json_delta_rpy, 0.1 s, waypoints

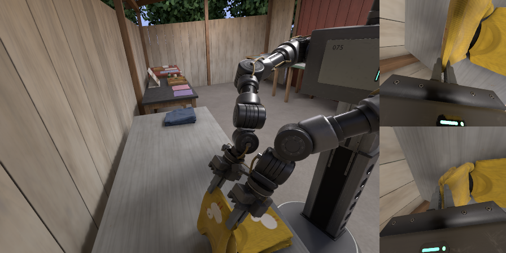R 727 -56 197, 55 -10 -83, -81 16 -56, 7. L 753 76 196, 55 -10 -83, -81 16 -56, 7. Base. Camera 973 327 680, -38 -81 -45, -88 47 -9

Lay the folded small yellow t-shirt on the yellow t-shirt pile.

{"right": {"position": {"x": -12.1, "y": 1.8, "z": -0.1}, "rotation": {"roll": 0.2, "pitch": 1.4, "yaw": 0.1}, "grip": 0.05}, "left": {"position": {"x": -12.6, "y": 2.8, "z": 0.3}, "rotation": {"roll": 0.2, "pitch": 1.1, "yaw": 0.1}, "grip": 0.04}, "base": {"forward": 0.1, "left": 0.0, "turn_left": 0.0}}
